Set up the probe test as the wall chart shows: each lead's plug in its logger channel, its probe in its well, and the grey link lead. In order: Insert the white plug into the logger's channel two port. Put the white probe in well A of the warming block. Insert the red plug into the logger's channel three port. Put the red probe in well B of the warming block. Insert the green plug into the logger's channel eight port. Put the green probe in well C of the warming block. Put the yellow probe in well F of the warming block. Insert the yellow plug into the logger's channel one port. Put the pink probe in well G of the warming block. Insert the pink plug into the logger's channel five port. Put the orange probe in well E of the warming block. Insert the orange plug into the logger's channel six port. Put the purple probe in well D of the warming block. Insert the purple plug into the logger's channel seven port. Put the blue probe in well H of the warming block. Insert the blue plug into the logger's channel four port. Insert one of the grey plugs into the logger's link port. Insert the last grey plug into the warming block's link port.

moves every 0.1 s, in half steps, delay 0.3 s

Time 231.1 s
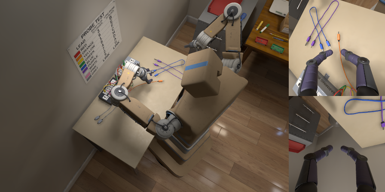C564 R581809503483580558404500472020t500481646i500518646e622712480 L510823443550582526513522403021t500519646i500481647e465749369

L514524502
L506512499
hold
hold
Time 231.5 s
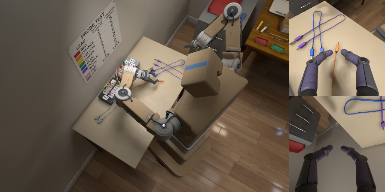C564 R581809503483580558404500472020t500481646i500518646e622712480 L519832446567571522532500405021t500519646i500481647e469763374

L501498496
L501500496t500502500i500498500
L508510499
L516522504
L525532507
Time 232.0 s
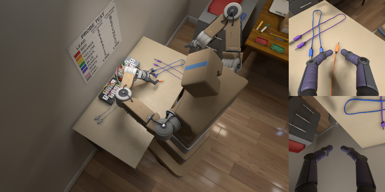C564 R581809503483580558404500472020t500481646i500518646e622712480 L519833446567571523532500405021t500519646i500481647e470765375

L527534509500500500500
L521536507
L510530501
L504522497
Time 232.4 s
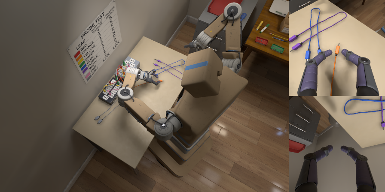C564 R581809503483580558404500472020t500481646i500518646e622712480 L523839447567571523532500405024t500521646i500480647e472768377

L501512496
L500506498
hold
hold
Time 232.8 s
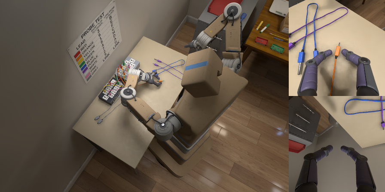C564 R581809503483580558404500472020t500481646i500518646e622712480 L525845448567571523532500405024t500521646i500480647e475772379

Lt500495500i500505500
hold
Lt500494500i500505500
Lt500494500i500505500
Lt500494499i500505500
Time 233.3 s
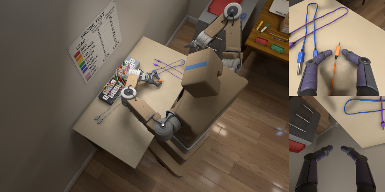C564 R581809503483580558404500472020t500481646i500518646e622712480 L525845448567570522532500405024t500521646i500480647e476772379

Lt500493499i500505500
Lt500493499i500505500
Lt500495498i500506498
Lt500486493i500520490
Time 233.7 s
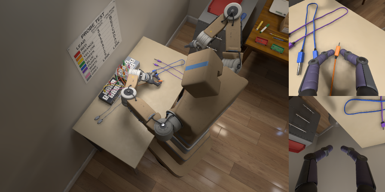C564 R581809503483580558404500472020t500481646i500518646e622712480 L525845448567570522532499405013t500516647i500487647e476772379

Lt500478488i500532481
Lt500475486i500534478
hold
L499500496t500476487
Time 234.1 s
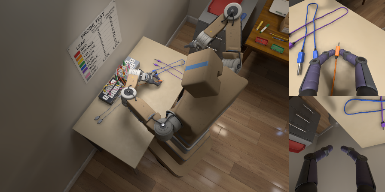C564 R581809503483580558404500472020t500481646i500518646e622712480 L525845448567570522532500405007t500514646i500490646e476772379

hold
hold
L499480496
L497458494
L488432480503502508500t500479489i500531481
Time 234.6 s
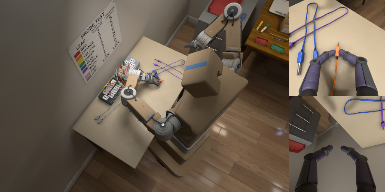C564 R581809503483580558404500472020t500481646i500518646e622712480 L525845448567571523532500405005t500512645i500490646e476772379

L475420462506504519500t500485493i500523488e454434464
L462420447510506534500t500488496i500517492e451416457
L450426437510510548500t500486494i500521489
L434432435513514556500t500482492i500524487
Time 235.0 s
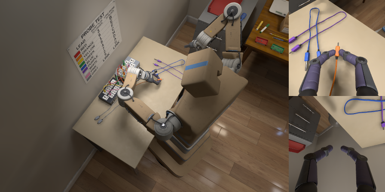C564 R581809503483580558404500472020t500481646i500518646e622712480 L523835446564573523532503405006t500512645i500490646e472768377

L421438438512516562500t500480490i500527485
L408446444510518564500t500477488i500530482
L399454451510520564500t500475487i500533479
L392460458508522564500t500476487e506432470
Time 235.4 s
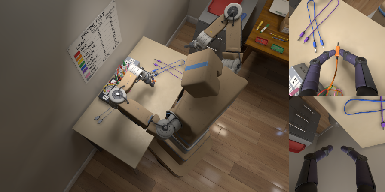C564 R581809503483580558404500472020t500481646i500518646e623712479 L510821434537589528520521404006t500513646i500490646e463750366

L389468466504522561500e507444475
L384474475505520559500e505462478
L384480479503520559500e501478480
L381486483503520559500e496490481
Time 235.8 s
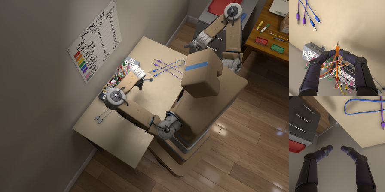C564 R581809503483580558404500472020t500481646i500518646e622712480 L488812425500595533494533406005t500512646i500490646e462734358

L381494487503520557500e492504485
L384506491503522559500e487516488
L392520492501520557500
L424542494501512540500
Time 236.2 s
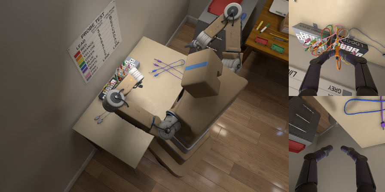C564 R581809503483580558404500472020t500481646i500518646e622712480 L463809422467587538467527410005t500512646i500490646e462728353

L456556496501506522500
L482556498
L494546497
L500532498500500502500t500478489i500530482
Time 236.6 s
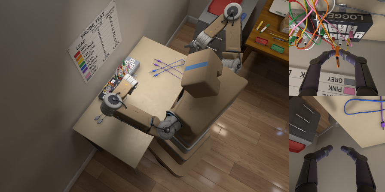C564 R580809503483580558404500472020t500481646i500518646e622712480 L443815422447572544450515415005t500512646i500490646e459733351

L502520496t500484492i500523488
L502510498t500489495i500516493
hold
hold
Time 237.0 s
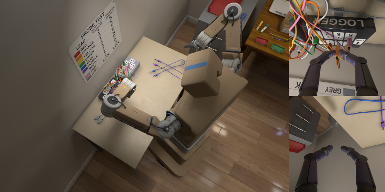C564 R581809503483580558404500472020t500481646i500518646e622712480 L442824421445571544449513415006t500512646i500490646e457741352

hold
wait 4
L504498501498482504500e525496554
L506500503493466505500
L508504503495472505500t500487495i500518492
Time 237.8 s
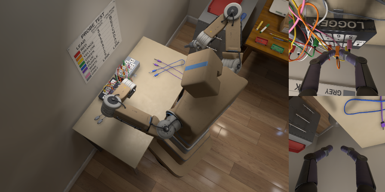C564 R581809503483580558404500472020t500481646i500518646e622712480 L442825421445571544449513415006t500513646i500490646e457742353

L504512502t500485493i500521489
L495508507500496502500t500486494i500519491
L490502517t500488495i500516493
L487498523
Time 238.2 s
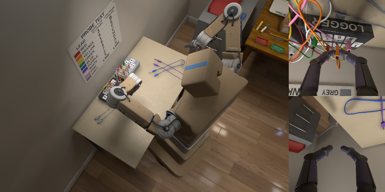C564 R581809503483580558404500472020t500481646i500518646e622712480 L442826422437570533463510408006t500513646i500490646e463742364

L489498523
L494498513
hold
L506494487
